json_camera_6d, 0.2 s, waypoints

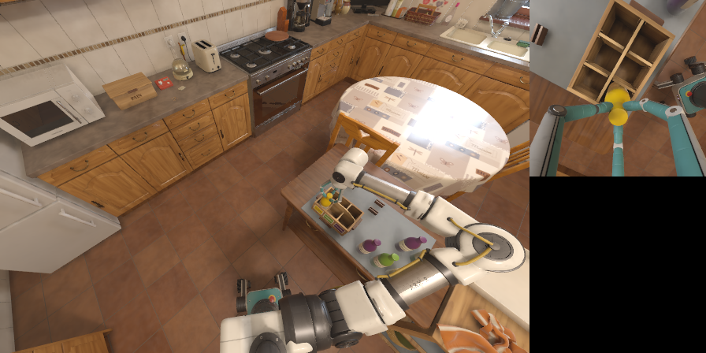R 326 102 890, 0 54 84, -75 56 -36, 19, tips 0 -15 198, 13 8 198, -15 9 199. Base. Camera 980, -1 -54 -84
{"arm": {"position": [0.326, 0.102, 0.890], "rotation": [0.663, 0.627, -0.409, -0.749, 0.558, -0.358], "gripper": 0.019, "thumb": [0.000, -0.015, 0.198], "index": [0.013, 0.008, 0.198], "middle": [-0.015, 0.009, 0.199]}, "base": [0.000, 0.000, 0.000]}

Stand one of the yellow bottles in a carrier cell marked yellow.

{"arm": {"position": [0.326, 0.085, 0.868], "rotation": [0.668, 0.625, -0.403, -0.744, 0.552, -0.377], "gripper": 0.004, "thumb": [0.000, 0.007, 0.189], "index": [-0.016, -0.009, 0.184], "middle": [0.016, -0.011, 0.183]}, "base": [0.000, 0.000, 0.000]}
